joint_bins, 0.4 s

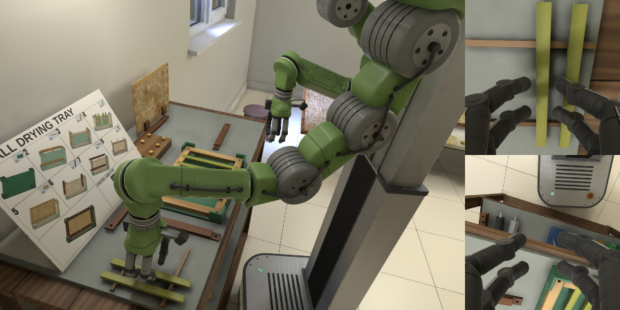R joints -4 -61 34 135 128 138 38, 193 -189 126, 0 0 -100, -7 100 0, 33, tips 18 -25 147, 18 24 147, -18 24 147, -18 -24 147. L joints 16 11 22 68 136 126 15, 524 321 52, 0 -1 -100, 25 97 0, 25, tips 18 20 147, 18 -20 147, -18 -21 146, -18 20 147. Torso joints 801. Base. Camera 390 749 665, -5 -83 -56, -100 -1 10

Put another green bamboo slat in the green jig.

128 128 128 128 128 128 128 67 128 128 128 128 128 128 128 128 128 128 128 128 127 130 121 126 135 117 137 50 128 128 128 128 128 128 128 128 128 128 128 128 128 128 128 128
